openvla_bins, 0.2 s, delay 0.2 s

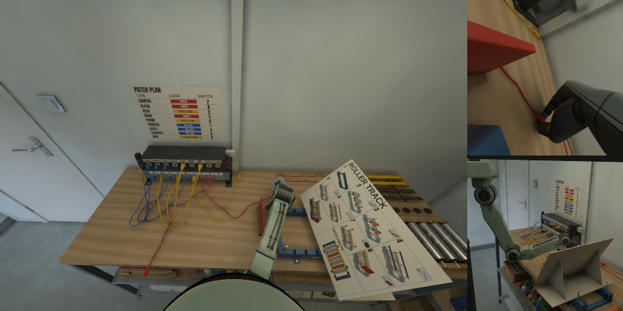R 273 214 911, 51 53 67, -26 -65 71, 0, tips 19 44 148, 21 72 151, 8 52 85, -14 48 75. Base. Head 0 41. Camera 782, 0 -75 -66

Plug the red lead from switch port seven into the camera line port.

127 119 121 128 128 128 1 128 128 128 128 128 128 128 128 126 128 129 127 128 128 128 128 128
